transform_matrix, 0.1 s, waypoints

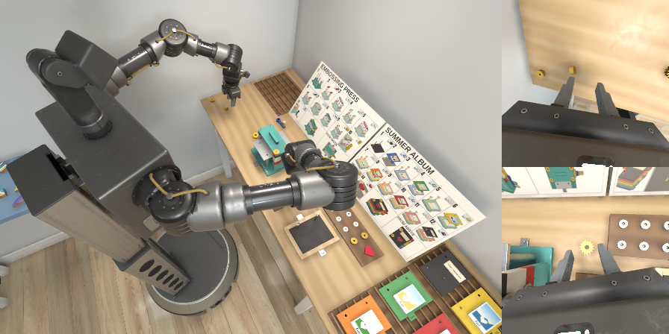R 582 -291 71, 50 -4 -87, -7 -100 0, 46. L 629 233 102, 0 18 -98, -35 -92 -17, 40. Base. Camera 30 -571 1027, 36 41 -84, 72 -70 -4
right matrix: 0.865 -0.069 0.498 0.582 -0.058 -0.998 -0.037 -0.291 0.499 0.003 -0.867 0.071; gripper: 0.046
left matrix: 0.938 -0.346 0.000 0.629 -0.340 -0.922 0.184 0.233 -0.064 -0.172 -0.983 0.102; gripper: 0.040
base: 0.000 0.000 0.000

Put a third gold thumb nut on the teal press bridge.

right matrix: 0.865 -0.078 0.495 0.582 -0.069 -0.997 -0.036 -0.291 0.497 -0.003 -0.868 0.072
left matrix: 0.597 -0.802 0.003 0.633 -0.775 -0.576 0.261 0.237 -0.207 -0.158 -0.965 0.087
